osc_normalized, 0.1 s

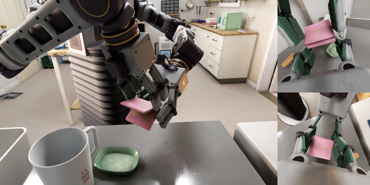R 642 -324 205, -4 40 -92, 100 9 -1, 71. L 640 -312 144, 9 -88 -46, -100 -9 -1, 71. Camera 897 -593 393, -64 62 -44, 71 70 -5

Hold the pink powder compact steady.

[-0.001, 0.012, 0.005, -0.114, -0.010, 0.000, -0.09, 0.000, 0.000, 0.000, 0.000, 0.000, 0.000, -0.09]
